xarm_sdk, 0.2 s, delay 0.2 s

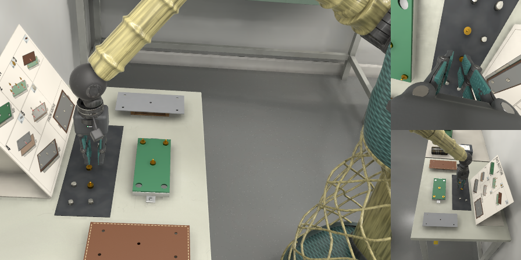R 895 -326 59, -1 0 -100, 91 -41 -1, 22. Base. Camera 1141 586 918, -40 -66 -63, -89 45 9
arm.set_servo_cartesian([894.7, -325.6, 58.9, -179.4, 0.6, 66.1])
arm.set_gripper_position(167)
base.move(0.0, 0.0, 0.0)

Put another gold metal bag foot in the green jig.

arm.set_servo_cartesian([910.3, -331.0, 46.2, -179.9, 0.5, 66.1])
base.move(0.1, 0.0, 0.0)
